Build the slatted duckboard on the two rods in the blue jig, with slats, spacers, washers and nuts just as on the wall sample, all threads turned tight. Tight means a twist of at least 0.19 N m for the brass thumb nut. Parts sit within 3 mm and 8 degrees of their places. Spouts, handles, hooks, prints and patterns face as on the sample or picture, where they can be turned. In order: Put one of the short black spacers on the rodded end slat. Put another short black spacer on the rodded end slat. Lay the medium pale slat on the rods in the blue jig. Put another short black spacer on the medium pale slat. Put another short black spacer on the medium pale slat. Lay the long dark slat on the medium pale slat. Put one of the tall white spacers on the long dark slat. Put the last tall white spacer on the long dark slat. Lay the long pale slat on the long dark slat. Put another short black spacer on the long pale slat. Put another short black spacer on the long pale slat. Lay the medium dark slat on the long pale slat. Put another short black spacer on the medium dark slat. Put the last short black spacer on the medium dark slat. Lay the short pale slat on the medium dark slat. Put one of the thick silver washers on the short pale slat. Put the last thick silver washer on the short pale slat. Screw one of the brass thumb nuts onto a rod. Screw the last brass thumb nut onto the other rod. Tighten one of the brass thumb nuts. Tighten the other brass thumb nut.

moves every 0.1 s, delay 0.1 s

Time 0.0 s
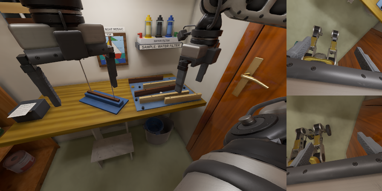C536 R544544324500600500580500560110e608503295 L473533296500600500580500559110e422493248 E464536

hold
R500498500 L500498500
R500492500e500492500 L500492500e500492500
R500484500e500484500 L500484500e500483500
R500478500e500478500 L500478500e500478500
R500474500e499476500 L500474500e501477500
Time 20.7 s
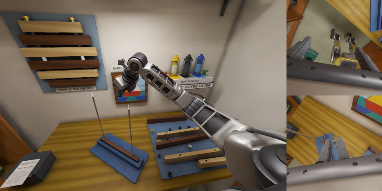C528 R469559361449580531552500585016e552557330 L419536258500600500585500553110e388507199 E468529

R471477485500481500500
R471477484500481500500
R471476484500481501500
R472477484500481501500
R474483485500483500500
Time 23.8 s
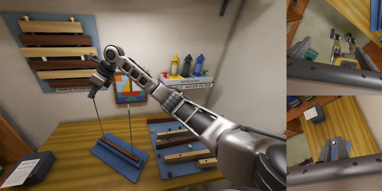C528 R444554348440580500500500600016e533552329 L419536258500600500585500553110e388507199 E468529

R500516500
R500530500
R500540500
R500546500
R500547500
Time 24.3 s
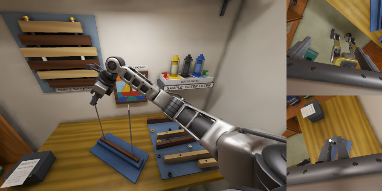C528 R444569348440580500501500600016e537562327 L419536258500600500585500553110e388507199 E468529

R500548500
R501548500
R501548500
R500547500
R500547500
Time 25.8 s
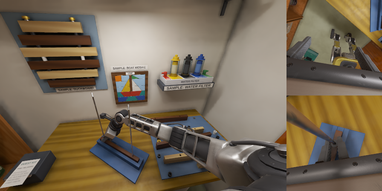C528 R444628348440580500501500600016e542584315 L419536258500600500585500553110e388507199 E468529

hold
R500500500500500500515
hold
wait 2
R502500500
R508498500
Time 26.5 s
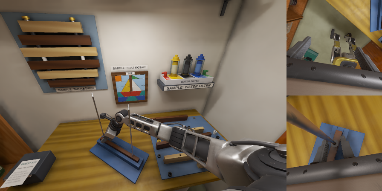C528 R444628348440580500501500600031e542584315 L419536258500600500585500553110e388507199 E468529

R516495500
R529492499500498500500
R541490498500495500500
R549491497500490500500
R551493495500485500500
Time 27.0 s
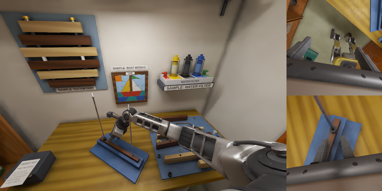C528 R459624347440580497496500600031e559583316 L419536258500600500585500553110e388507199 E468529

R551495491500484500500
R550496487500485500500
R547497479500488500500
R541498475499491500500
R525499482
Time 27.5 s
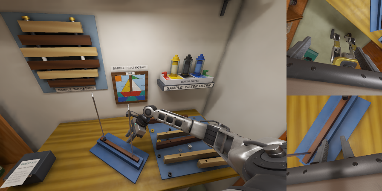C528 R486622340442580483471499596031e582578312 L419536258500600500585500553110e388507199 E468529

hold
hold
hold
B499500499
B499500489
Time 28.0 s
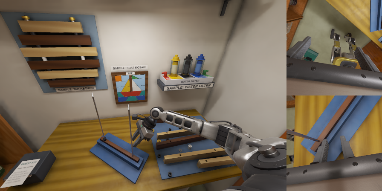C528 R490622337443580481469500595031e584577311 L419536258500600500585500553110e388507199 E468529

B500500472
R501500500 L501500501 B501500455
L501500502 B500500446
R501500500 B500500447
B500500458
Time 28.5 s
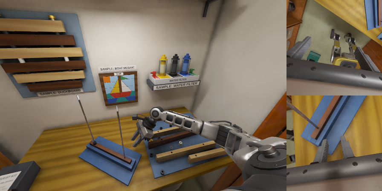C529 R490622337443580481469500595031e586577309 L420536259500600500585500553110e387507202 E468529

B500500475
hold
R499500500 L499500498
hold
L500500500
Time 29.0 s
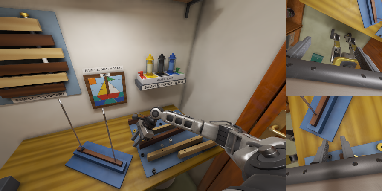C528 R490622337443580481469500595031e584577311 L419536258500600500585500553110e388507199 E468529

R500500500
hold
hold
R516500485500499500500
R532499470500497500500
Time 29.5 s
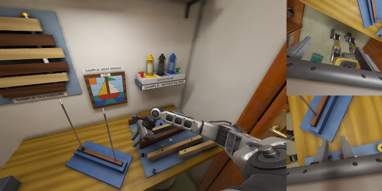C528 R490622336443580481469500595031e587576310 L420536258500600500585500553110e388507199 E468529

R539499463500497500500
R537499463500497500500
R537501464500497500500
R535504466500497500500
R526517475499497500500
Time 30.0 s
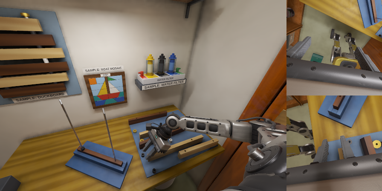C528 R511622317444580478464500593031e607557301 L420536258500600500585500553110e388507199 E468529

R515530485
R506530494
R502522498
R500511500
R500504500
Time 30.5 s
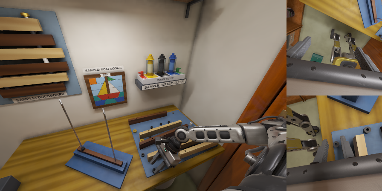C528 R516634311444580476462501592031e608560299 L419536258500600500585500553110e388507199 E468529

hold
hold
R500507501
R499514501
R500516500
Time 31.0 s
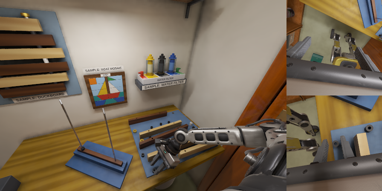C528 R516637311444580476462501592031e607563299 L420536258500600500585500553110e388507199 E468529

R500512500
R500507500
hold
hold
R500500500501500500469
